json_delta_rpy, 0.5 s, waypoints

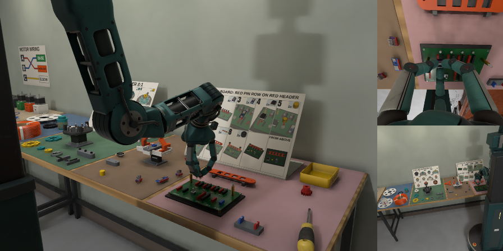R 448 34 62, 3 -1 -100, -41 -91 0, 8, tips 0 -13 152, 10 6 152, -10 6 152. Base. Camera -202 -520 414, 72 66 -24, 67 -74 -2

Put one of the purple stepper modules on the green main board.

{"arm": {"position": {"x": 0.0, "y": 0.0, "z": -8.1}, "rotation": {"roll": 0.0, "pitch": -0.1, "yaw": -0.1}, "grip": 0.00, "thumb": {"thumb_x": 0.0, "thumb_y": 9.0, "thumb_z": -5.0}, "index": {"index_x": -10.0, "index_y": -9.0, "index_z": -5.9}, "middle": {"middle_x": 8.1, "middle_y": -5.1, "middle_z": -4.2}}}
